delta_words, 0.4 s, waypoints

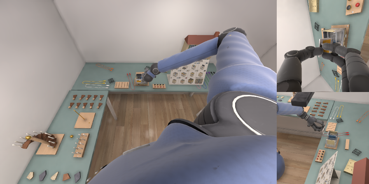R 71 724 785, -3 61 79, -16 77 -61, 0, tips 0 -10 158, 15 8 160, -15 8 160. Base. Camera 937, 0 79 61, 100 0 0

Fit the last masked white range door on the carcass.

R right 1 down 72 away 3 tipaway 2 ccw 4 tipright 5 open 1t500503498i500498499m500497498 B500500500
